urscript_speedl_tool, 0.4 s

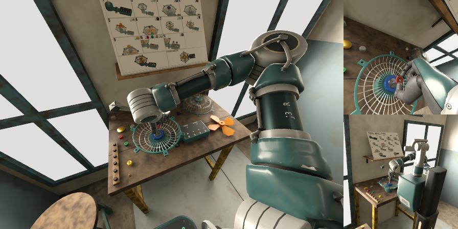R -70 370 337, 0 100 -1, 16 1 99, 9, tips 18 30 107, 18 62 108, 6 45 62, -10 43 56, -22 41 51. Base. Head -21 43. Camera 498, -1 66 75, 100 2 0

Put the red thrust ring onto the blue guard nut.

speedl(in_tool([-0.002, -0.003, 0.027, 0.00, 0.00, 0.00]), a=5)
rq_move(255)
set_thumb([0.000, 0.000, 0.000])
set_index([0.000, 0.000, 0.000])
set_middle([0.000, 0.000, 0.000])
set_ring([0.000, 0.000, 0.000])
set_little([0.000, 0.000, 0.000])
set_base([0.000, 0.000, 0.000])
set_head([0.00, 0.00])
